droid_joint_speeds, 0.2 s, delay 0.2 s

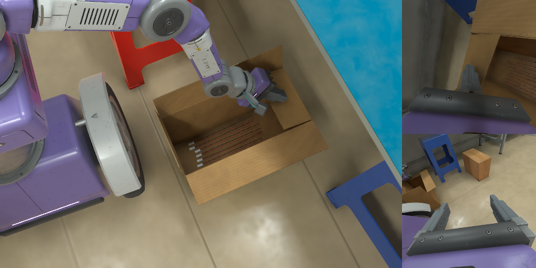R joints 31 71 1 116 100 42 -26, 384 -67 519, 37 79 -50, 91 -40 4, 94. L joints 95 98 13 54 163 36 -83, 79 683 277, 16 71 -69, 14 -71 -69, 0. Torso joints 20. Camera 514 405 1436, -33 4 -94, 33 94 -7

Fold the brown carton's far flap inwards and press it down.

[0.00, 0.00, 0.00, 0.00, 0.00, 0.00, 0.00, 0.00, 0.00, 0.00, 0.00, 0.00, 0.00, 0.00, 0.00, 0.99, 0.000]
